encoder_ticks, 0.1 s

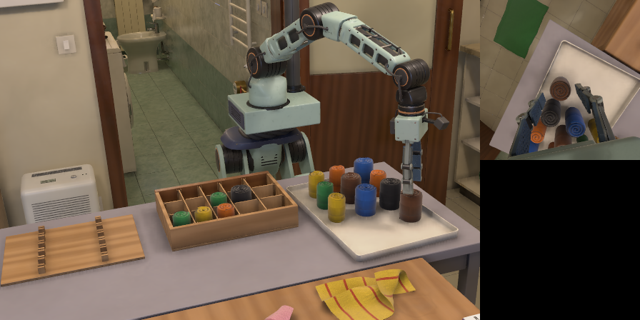R joints -10 56 8 54 -5 67 -29, 682 169 116, 5 5 -100, 71 -71 0, 74. Torso joints 373. Base. Camera 1948 -633 801, -89 24 -39, 28 96 -5
1934,2684,2139,2664,1993,2809,1720,74,373,0,0,2048

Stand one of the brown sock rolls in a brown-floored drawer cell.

1935,2687,2139,2672,1992,2799,1720,74,373,0,0,2048
